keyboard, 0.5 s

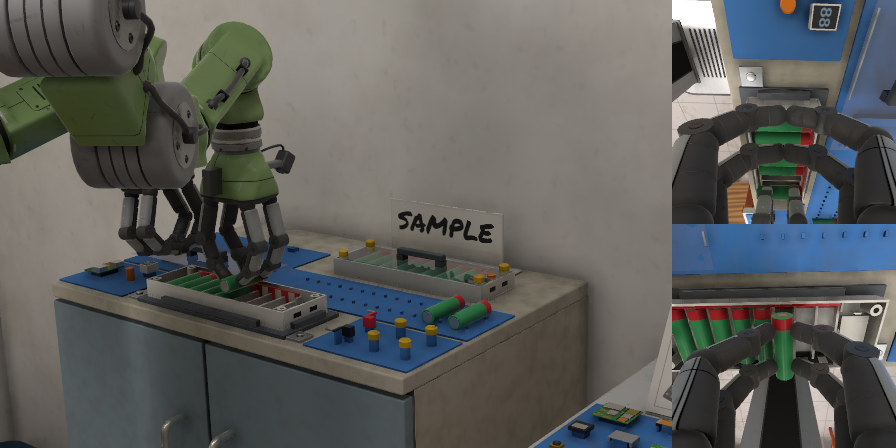R -126 378 1280, 0 100 0, 77 0 -64, 11, tips 18 -14 146, 18 13 146, -18 13 145, -18 -14 145. L -226 380 1367, 13 99 -11, 64 0 76, 0, tips 18 8 130, 18 -5 130, -18 -6 130, -18 6 130. Base. Camera 427, -1 24 97, 100 4 0

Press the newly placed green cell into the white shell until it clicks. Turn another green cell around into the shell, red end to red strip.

R> d1 f13 w1 e1 x11
